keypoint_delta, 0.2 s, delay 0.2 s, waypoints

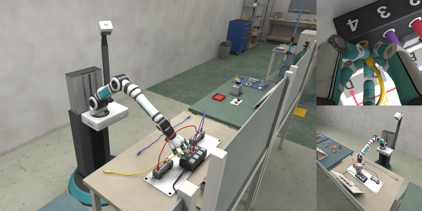R 200 924 1120, 59 80 -14, 77 -60 -22, 13, tips 0 -13 140, 10 -3 146, 10 8 144, -10 13 144, -14 -3 147. Base. Camera 1009, 2 46 89, 100 -3 0

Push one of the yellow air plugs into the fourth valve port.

R490525503523482495502495501t500505498i475508481m483483484r515481485l528507480 B500499500
